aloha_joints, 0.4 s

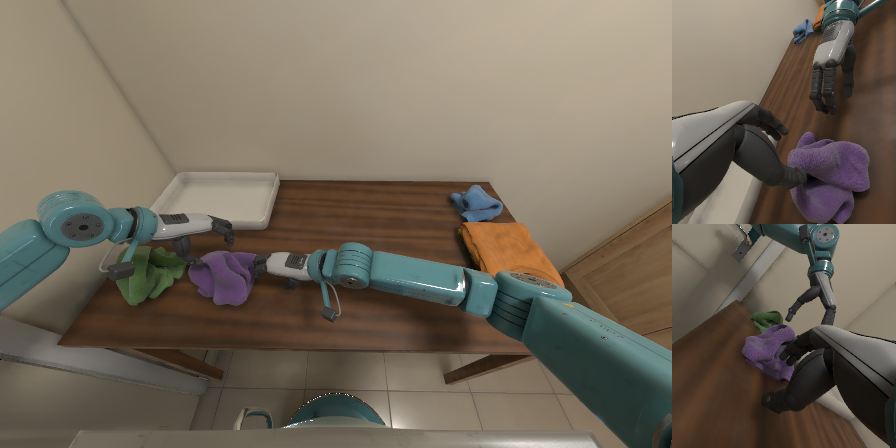R joints 54 17 -81 98 43 -26 7, 403 148 862, 12 45 -88, 24 85 47, 57, tips 15 11 124, 21 83 125, 4 83 125. L joints 22 65 -18 121 74 -61 -9, 440 281 928, 4 -4 -100, -72 69 -5, 60, tips 15 -11 124, 21 -85 125, 4 -87 125. Torso joints 300. Base. Head 0 49. Camera 149 0 1353, 66 0 -75, 0 -100 0
[0.392, 1.130, -0.308, 2.105, 1.294, -1.072, -0.164, 0.63, 0.015, -0.011, 0.124, 0.021, -0.085, 0.125, 0.004, -0.087, 0.125, 0.948, 0.293, -1.406, 1.714, 0.743, -0.457, 0.120, 0.60, 0.015, 0.011, 0.124, 0.021, 0.083, 0.125, 0.004, 0.083, 0.125, 0.300, 0.000, 0.000, 0.000, -0.001, 0.849]

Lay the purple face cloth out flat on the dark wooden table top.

[0.358, 1.085, -0.360, 1.980, 1.382, -1.024, -0.452, 0.65, 0.015, -0.008, 0.124, 0.021, -0.086, 0.125, 0.004, -0.086, 0.125, 0.948, 0.293, -1.406, 1.714, 0.744, -0.457, 0.120, 0.60, 0.015, 0.010, 0.124, 0.021, 0.083, 0.125, 0.004, 0.084, 0.125, 0.300, 0.000, 0.000, 0.000, 0.001, 0.850]
